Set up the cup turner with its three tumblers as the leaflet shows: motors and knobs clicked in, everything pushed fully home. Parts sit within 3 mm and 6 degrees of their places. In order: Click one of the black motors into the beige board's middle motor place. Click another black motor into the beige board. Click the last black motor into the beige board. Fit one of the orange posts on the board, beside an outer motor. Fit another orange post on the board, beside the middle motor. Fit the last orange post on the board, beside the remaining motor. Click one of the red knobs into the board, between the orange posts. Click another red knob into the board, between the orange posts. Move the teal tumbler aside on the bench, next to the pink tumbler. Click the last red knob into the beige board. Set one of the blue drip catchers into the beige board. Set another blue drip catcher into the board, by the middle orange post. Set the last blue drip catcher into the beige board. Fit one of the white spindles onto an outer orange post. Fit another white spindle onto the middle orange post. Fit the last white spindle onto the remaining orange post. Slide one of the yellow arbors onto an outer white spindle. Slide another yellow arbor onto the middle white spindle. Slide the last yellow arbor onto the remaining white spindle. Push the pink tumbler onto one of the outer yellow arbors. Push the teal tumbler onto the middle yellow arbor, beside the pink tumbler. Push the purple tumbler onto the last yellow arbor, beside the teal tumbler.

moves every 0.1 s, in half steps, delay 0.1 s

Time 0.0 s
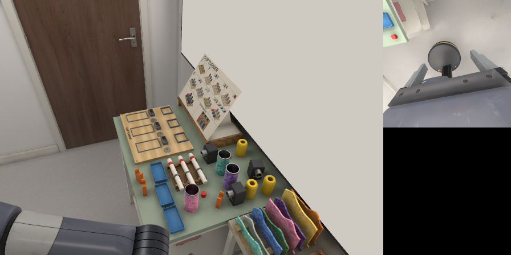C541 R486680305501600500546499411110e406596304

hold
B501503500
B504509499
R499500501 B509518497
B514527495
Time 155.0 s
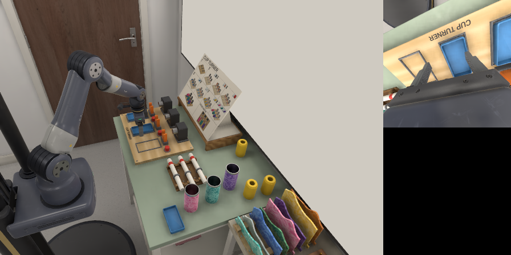C541 R441731510499600501473499596086e411613458

R481476397501526501500
R479474399500526503500
R479474396500526503500
R482476399500526503500
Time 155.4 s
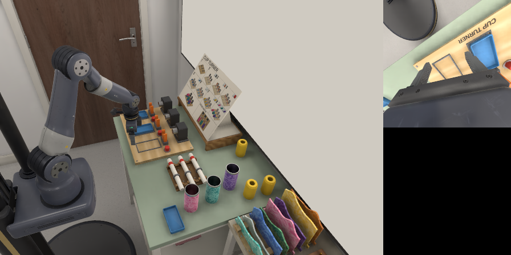C541 R437726488498600503492497600086e406603443

R483476397500526503500
R485478399500526503500
R493480398499528504500
R508486401499530504500
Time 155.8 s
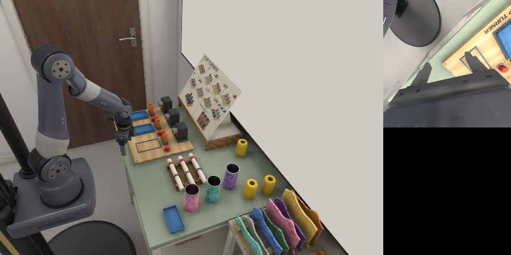C541 R434721466497600504513496599086e399597427

R520490399500532503500
R532494401500532503500
R537498401500534503500
R539500399500534503500
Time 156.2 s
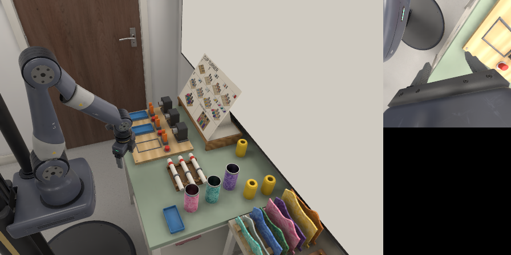C541 R440720444495600507537496593086e397595418

R542498402500534503500
R545500405500534503500
R555506412500532503500
R563510420499532504500
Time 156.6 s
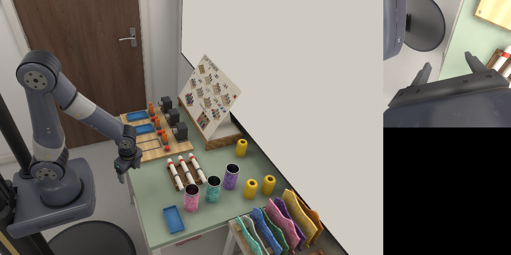C541 R449721424495599510560495580086e402595412

R572516431499530504500
R583522437499528501500
R588524440499528501500
R591524443499530501500
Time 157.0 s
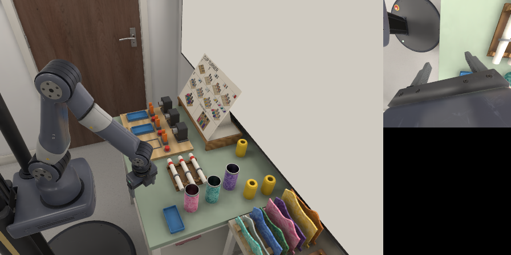C541 R466725410494599511576497565086e417601407

R590526444500530503500
R588526443500530503500
R582524447500526500500
R573520453500524500500
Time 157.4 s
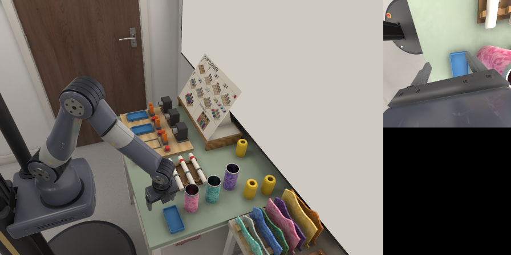C541 R485730397495599513589499546086e433610400

R554518465500518500500
R535520477500512500500
R518520489500506500500
R507518495
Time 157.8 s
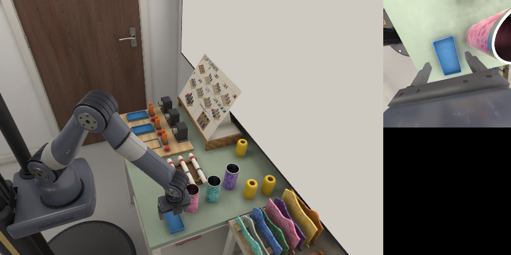C541 R494734392495599514593499537086e440616396

R500510500
R497504500
hold
R500500500
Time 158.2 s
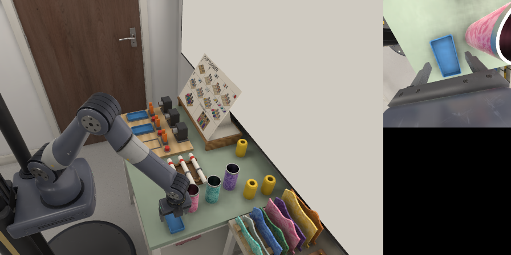C541 R494736392495599513593499537086e441616396

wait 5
R499500501
hold
hold
R497498500
hold
R497500500
R497510500
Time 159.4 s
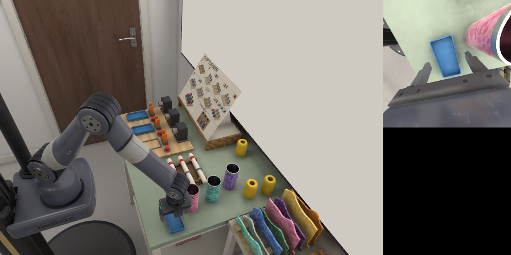C541 R494736392496599513593499537086e441616396

R497522500
R496526502
R496524502
R497514500
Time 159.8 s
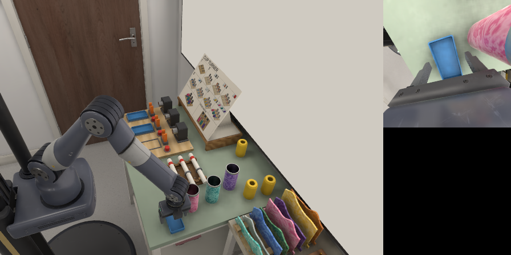C541 R493741392495599513593499537086e443619396

hold
hold
R499500501500500500460
R499500501500500500460
R500500500500498500460
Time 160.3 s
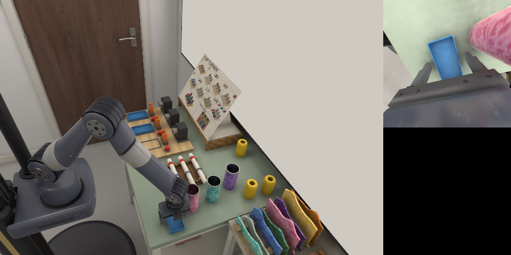C541 R493742392495599513593499537076e444619396

R499498499500500500460
R497498500500500500460
R497498500499500499460
R500498500499500499490
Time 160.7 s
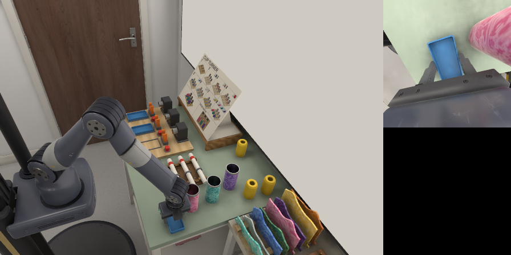C541 R493742392496599513593499538057e444619396

R500490500500500500490
R499482501500500500490
R490476507500496500500
R481474518500490500500
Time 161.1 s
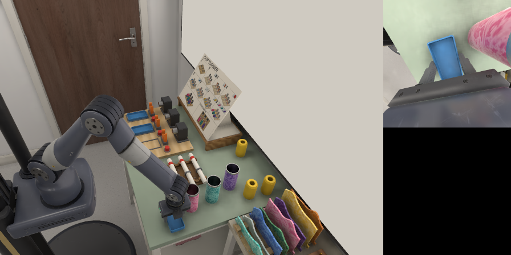C541 R493739393495599513592499539057e442617397

R467482532500482500500
R451488547500474500500
R437490562501468501500
R428490572501462501500
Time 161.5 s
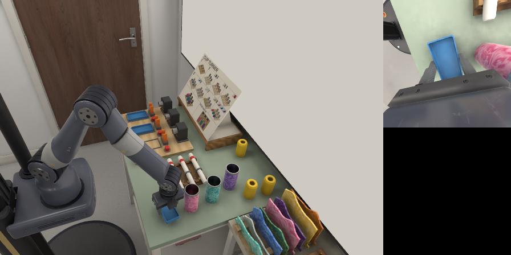C541 R483736403493599512584499555057e436612402

R426492576500460500500
R428490578500460500500
R434490580501458501500
R442490583501458501500
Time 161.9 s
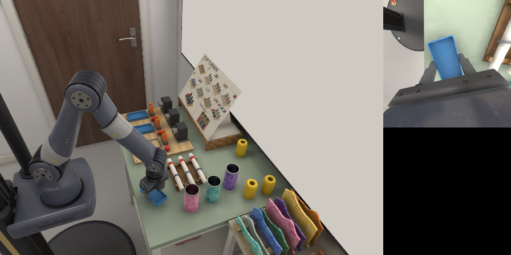C541 R468734421490599509562500578057e428606412

R451490591501458501500
R458490595501458501500
R464490595500458500500
R465490596501456501500
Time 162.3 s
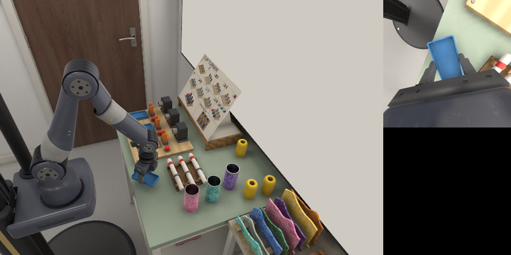C541 R458732441487599504534500594057e422604423

R473490600501456501500
R483490601501458501500
R493492602501460501500
R501492605503460500500
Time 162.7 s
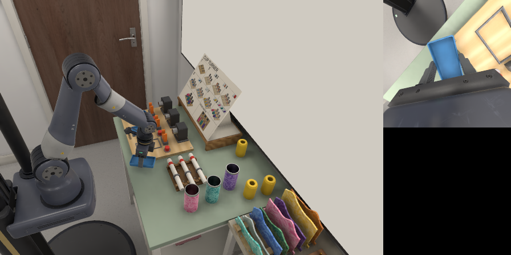C541 R453730463486599500502501600057e420605435

R505492603503460500500
R507490602501460501500
R506492590501466501500
R506494576501470499500
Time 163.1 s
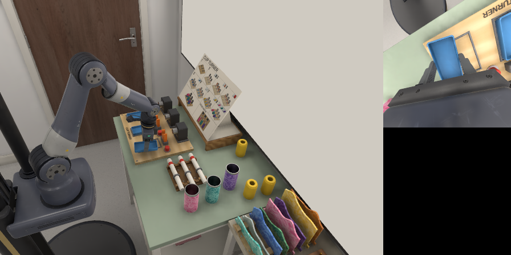C541 R455729485486599496473500596057e420611446

R503502552501478499500
R503512530501488501500
R500520511501496501500
R500520500
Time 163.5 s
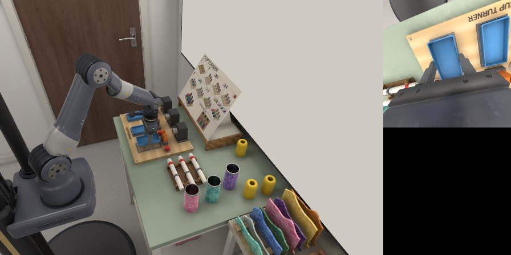C541 R455731493487599495463500593057e422614452

R500514497
R500506497
R500502497
hold
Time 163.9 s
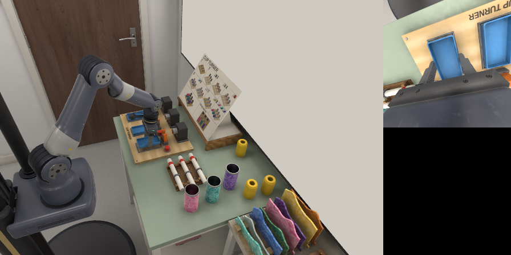C541 R455733493487599495463500593057e423615453

R500500497
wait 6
R498498496
hold
R500498497
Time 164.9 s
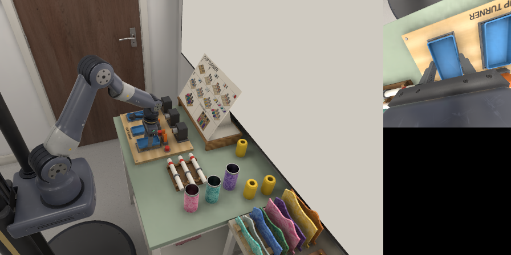C541 R455733493487599495463500593057e423615453

hold
hold
R500502497
R498504496
R498506496501500499500
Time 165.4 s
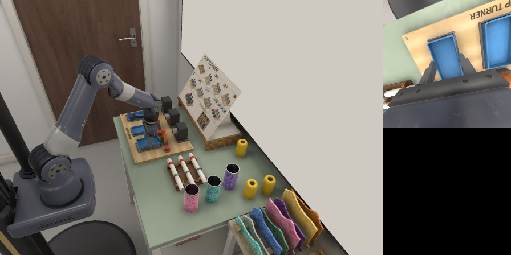C541 R455734493487599495463500593057e423616453

R498508496
R497510497
R499512499
R500512497
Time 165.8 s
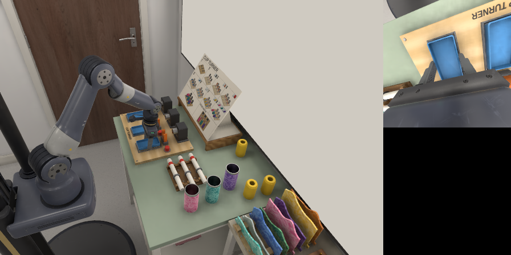C541 R455737493487599495463500593057e424617454

R500508497
R499504499
R499504499
hold
hold
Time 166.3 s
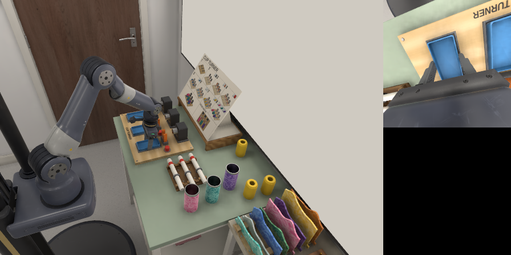C541 R455738493487599495463500593057e424617454

R500504497501500499516
hold
hold
hold
R499488499
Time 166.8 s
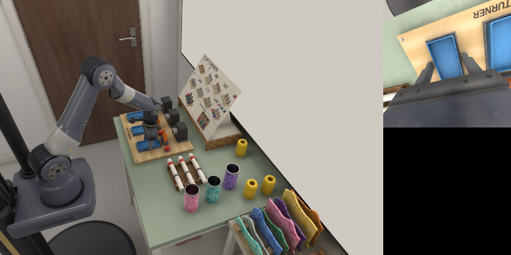C541 R455738492487599495463500593073e424617454

R499468499
R503454494500504500500
R508452488499510499500
R516464477500520497500
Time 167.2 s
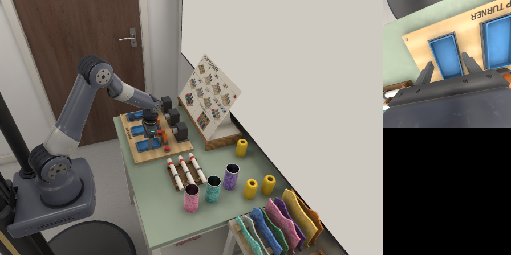C541 R456732492487599496465500594073e421613451

R527480462500534497500
R536492452498546496500
R542496446497552494500
R547496440497556494500
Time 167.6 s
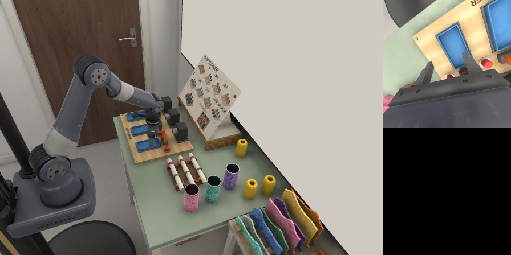C541 R462728484489599498492501600073e423611444

R547496440498558496500
R547496440498558496500
R547496440497558494500
R546496442497556494500
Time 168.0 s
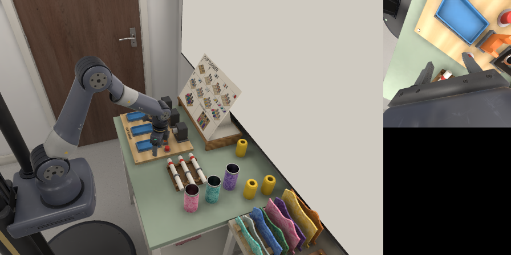C541 R473727471492600501536502593073e427610437

R549496439497556494500
R547494440497556494500
R547494440497558494500
R545496443497554494500
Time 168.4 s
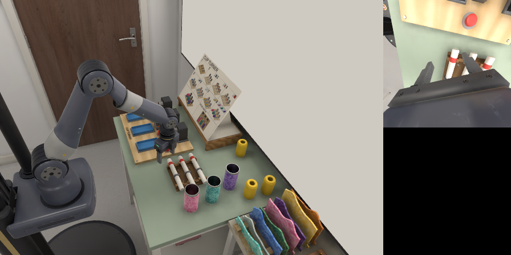C541 R483726458497600502572501569073e430610430

R540498448497548494500
R532500459497538494500
R520508472498526496500
R509514484499514499500
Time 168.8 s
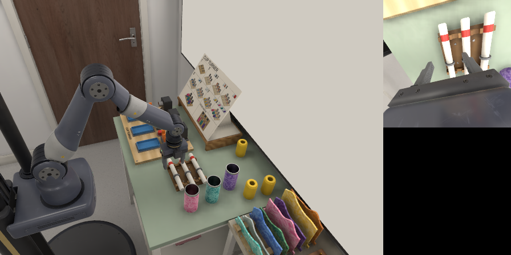C541 R492726448501600500591499541073e433611427

R503514491
R500510497
R497506500
hold
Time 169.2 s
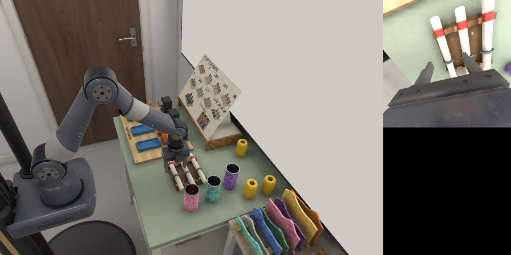C541 R493729446501600500593500538073e435612427

hold
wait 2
R499498499501500499472
hold
hold
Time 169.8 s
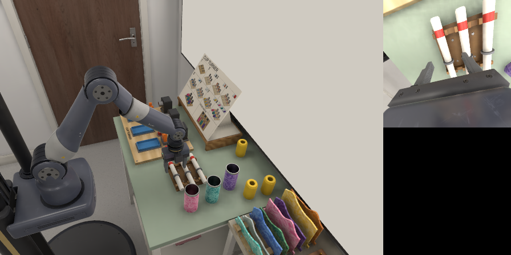C541 R492729446501600500593499538064e434612427

R500500500
hold
hold
R499504499
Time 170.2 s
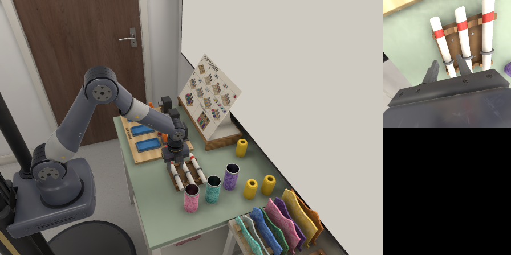C541 R493729446501600500593499538045e435612427

R499514499
R499530499
R497544500
R497548500501502501500
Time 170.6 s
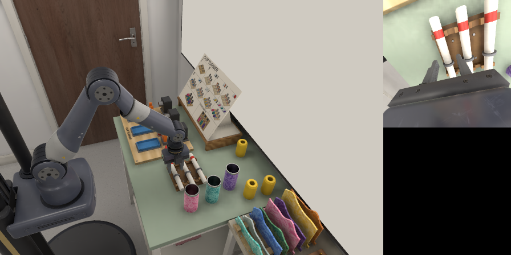C541 R493734446501600500593499538045e438615428

R499534501
R499520499
hold
hold
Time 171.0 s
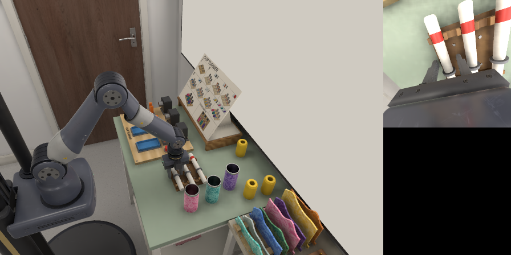C541 R492741447500600501593499537045e441618429

hold
R499500499500500500460
R499500499500500500460
R500498500500500500460
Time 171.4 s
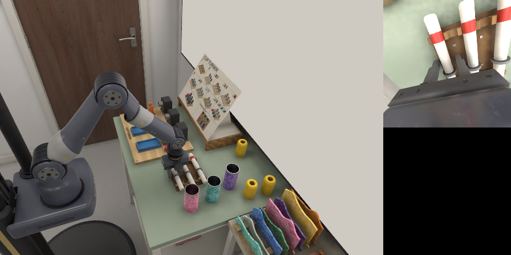C541 R492741447500600501593499537033e441618429

R500498500
hold
hold
R499490499
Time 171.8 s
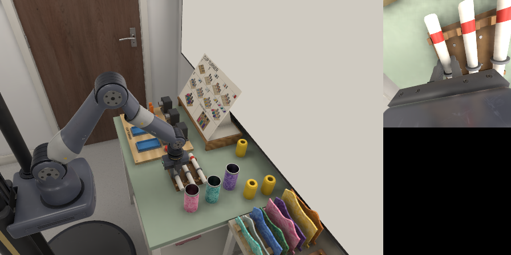C541 R492741447500600501593499537020e441618429

R499470499
R496454504500502500500
R492446512500506500500
R484452529500512500500
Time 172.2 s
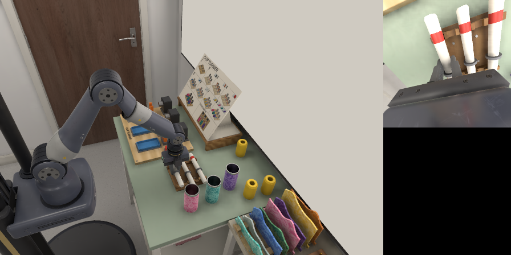C541 R492733448500600501594499535020e436614428

R474462549500520500500
R464468565500528500500
R459466577500534500500
R455464587500536500500
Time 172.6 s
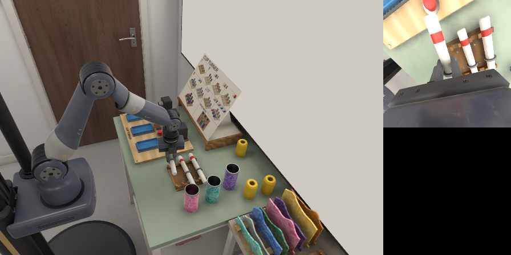C541 R485725462501600500599499516020e429610433

R454464588501538501500
R457464588503538500500
R455468587501538501500
R455474587501538501500
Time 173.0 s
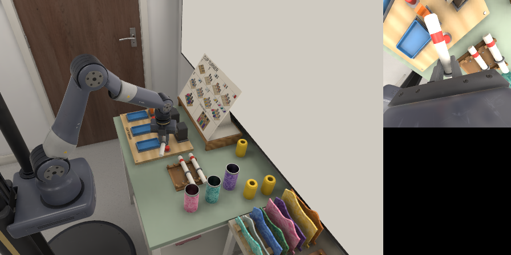C541 R475718481501600501599499487020e421608440

R455480587500538500500
R456484585500536500500
R455486587501536501500
R455486587503538500500
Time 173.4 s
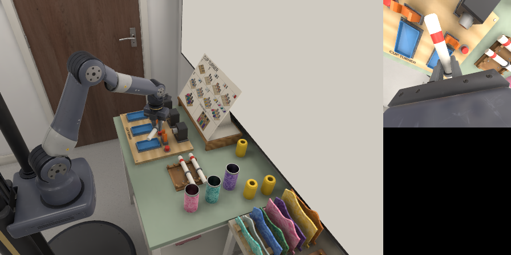C541 R465714501501600500592499460020e417610448

R455486587501538499500
R455490587500538500500
R458494584501538501500
R458500584501536501500
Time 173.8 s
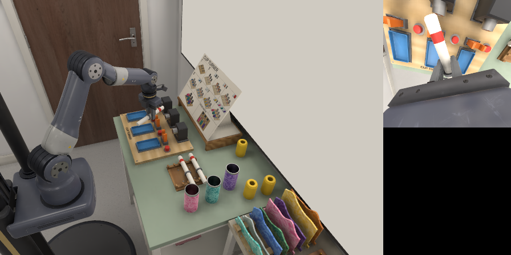C541 R456712520501600500576499435020e414614458

R456504585503536500500
R455506587503538500500
R456506585500538500500
R459506582500536500500
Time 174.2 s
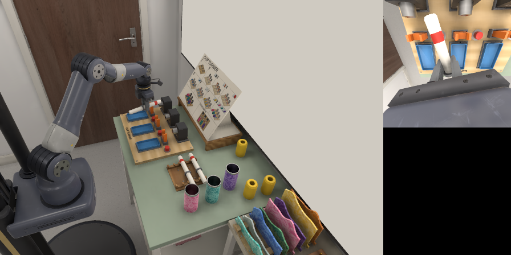C541 R446713540501600500555500416020e411623470

R463506572503530500500
R471508555503524500500
R481512535500516500500
R489518517500508500500
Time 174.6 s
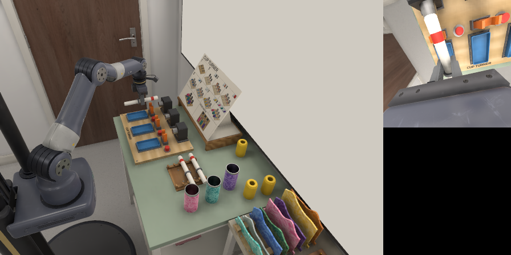C541 R440716553501600500538500408020e409631478

R496520504
R499518499
R500512497
hold
